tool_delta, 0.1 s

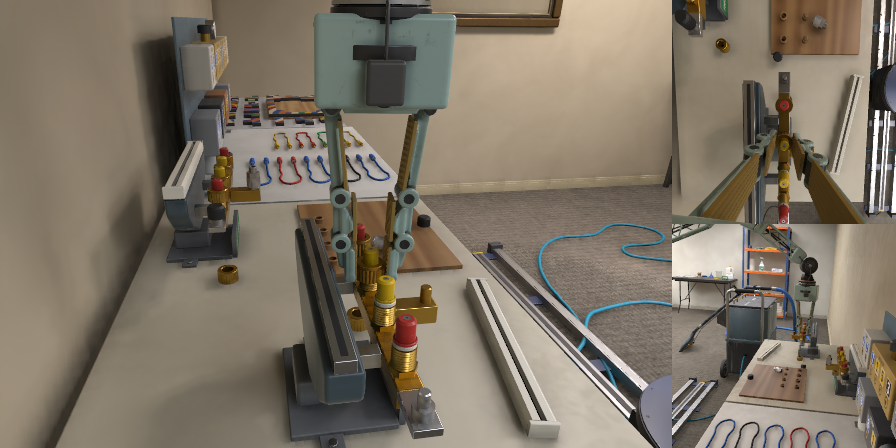R 39 234 464, 0 100 0, 100 0 3, 30. Base. Camera 379, 0 39 92, 100 -1 0

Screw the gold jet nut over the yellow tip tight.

R499501500500500536492 B500500500
